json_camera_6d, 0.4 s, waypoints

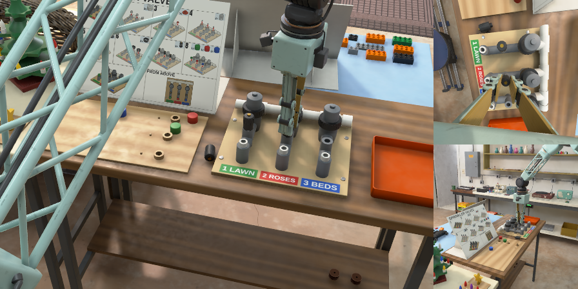R 170 -54 1272, -3 77 63, 45 -55 70, 23. Base. Camera 1662, 3 -77 -63
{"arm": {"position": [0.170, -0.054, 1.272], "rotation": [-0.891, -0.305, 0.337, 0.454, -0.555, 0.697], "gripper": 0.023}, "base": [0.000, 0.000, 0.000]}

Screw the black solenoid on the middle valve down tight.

{"arm": {"position": [0.170, -0.054, 1.272], "rotation": [-0.418, -0.584, 0.696, 0.908, -0.246, 0.339], "gripper": 0.019}, "base": [0.000, 0.000, 0.000]}
